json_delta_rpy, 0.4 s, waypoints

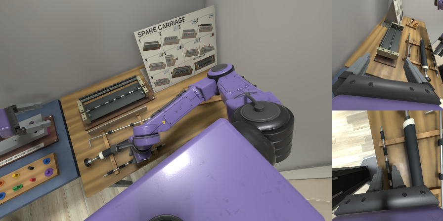R 265 8 862, 5 39 -92, 99 -14 0, 26. L 594 210 972, 5 -87 -50, -100 -6 0, 94. Base. Head -36 63. Camera 102 -37 1498, 37 -27 -89, -59 -81 0

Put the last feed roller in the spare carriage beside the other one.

{"right": {"position": {"x": 0.4, "y": 0.2, "z": -36.4}, "grip": 0.28}, "left": {"position": {"x": 0.0, "y": 0.1, "z": 0.0}}}
